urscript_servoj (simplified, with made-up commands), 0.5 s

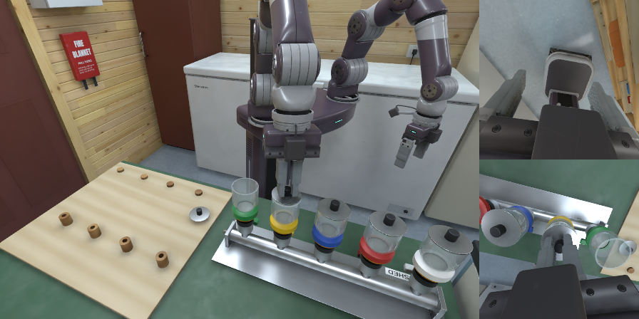R joints 31 9 20 96 0 45 0, 414 -401 223, 14 -9 -99, -51 -86 0, 14. L joints -9 12 33 105 0 30 10, 392 134 95, 0 0 -100, 0 -100 0, 94. Torso joints 670. Base. Camera 695 -672 537, -72 42 -54, 51 86 -2
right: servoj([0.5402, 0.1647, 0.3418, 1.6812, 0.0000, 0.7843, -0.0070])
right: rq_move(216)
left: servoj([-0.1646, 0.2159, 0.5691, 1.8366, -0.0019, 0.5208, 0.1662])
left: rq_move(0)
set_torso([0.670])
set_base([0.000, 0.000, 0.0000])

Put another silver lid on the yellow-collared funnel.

right: servoj([0.5410, 0.1705, 0.3501, 1.6846, 0.0008, 0.7657, -0.0083])
right: rq_move(184)
set_base([0.000, 0.000, 0.0001])
